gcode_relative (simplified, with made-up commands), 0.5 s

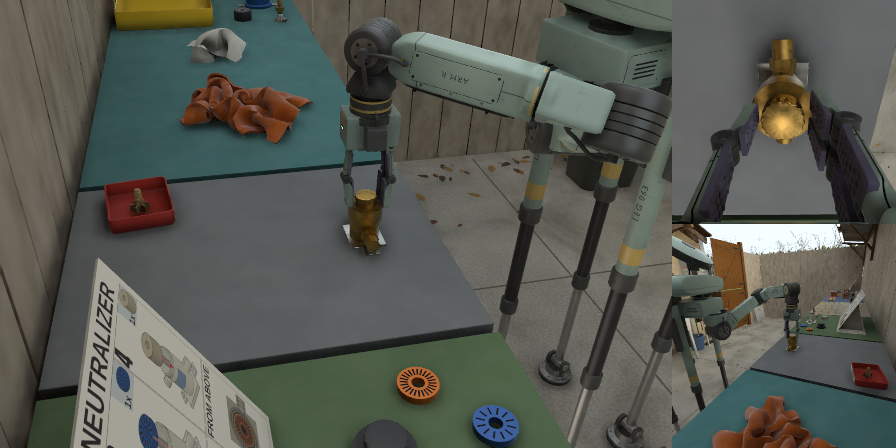R 656 13 936, 0 0 -100, -96 27 0, 44. Base. Camera 1134 805 1484, -39 -74 -55, -89 46 2

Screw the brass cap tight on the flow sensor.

G91 G1 X0.0 Y0.0 Z0.0 A0.0 B0.0 C-0.1 S0.0
